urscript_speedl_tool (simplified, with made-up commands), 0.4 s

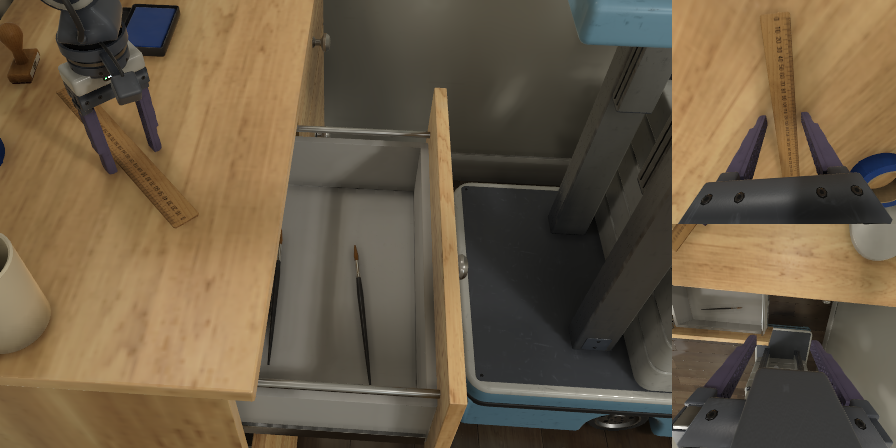R 14 311 807, 0 100 0, 7 0 100, 80. L -248 561 567, 0 100 0, -77 0 -64, 50. Camera 1397, 1 78 63, 100 -1 0

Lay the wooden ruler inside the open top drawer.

right: speedl(in_tool([0.000, 0.000, 0.000, 0.00, 0.00, 0.00]), a=5)
right: rq_move(0)
left: speedl(in_tool([0.000, -0.001, 0.009, 0.00, 0.00, 0.00]), a=5)
left: rq_move(96)
